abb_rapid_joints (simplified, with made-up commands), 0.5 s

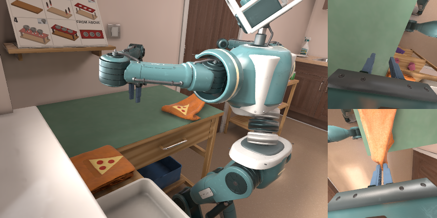R joints 107 67 -99 115 99 -93 -45, 400 -301 193, -1 0 -100, 100 4 -1, 7. L joints 99 67 -95 116 94 -93 -39, 399 300 171, 0 2 -100, -100 -4 0, 40. Torso joints 352. Base. Camera -373 796 516, 69 -61 -39, -64 -77 7
T_ROB_R: MoveAbsJ [106.6,67.1,-99.3,114.7,98.6,-93.3,-44.8], v10, fine, tool0;
T_ROB_R: g_MoveTo 7.1;
T_ROB_L: MoveAbsJ [99.1,67.4,-94.5,115.9,94.3,-92.7,-39.5], v10, fine, tool0;
T_ROB_L: g_MoveTo 39.6;
Set_torso [351.6];
Set_base [0.0,0.0,0.0];

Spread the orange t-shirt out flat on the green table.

T_ROB_R: MoveAbsJ [108.4,64.1,-95.9,112.7,103.9,-94.5,-43.1], v80, fine, tool0;
T_ROB_R: g_MoveTo 7.4;
